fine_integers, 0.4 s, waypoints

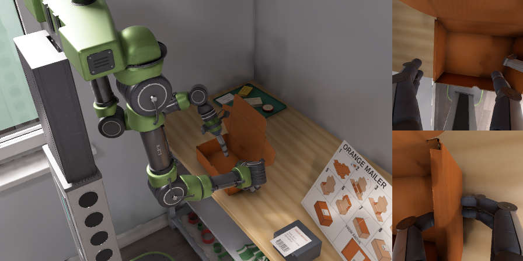R 502 -112 13, 31 27 -91, 8 -96 -26, 7, tips 0 -11 124, 12 13 130, -12 13 129. L 455 46 144, 20 17 -96, 3 -98 -17, 126, tips 0 75 145, 12 -74 146, -12 -74 146. Base. Camera -287 -1188 1296, 37 70 -60, 86 -51 -6
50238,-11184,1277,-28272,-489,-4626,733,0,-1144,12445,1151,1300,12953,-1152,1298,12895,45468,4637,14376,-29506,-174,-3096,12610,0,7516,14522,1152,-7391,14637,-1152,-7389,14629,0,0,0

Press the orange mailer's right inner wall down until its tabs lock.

50155,-11226,1026,-28242,-487,-4600,0,0,-529,12141,1152,1096,12884,-1151,984,12794,45141,4184,14556,-29313,-265,-3001,12610,0,7508,14528,1152,-7408,14632,-1152,-7389,14633,-3,-8,0
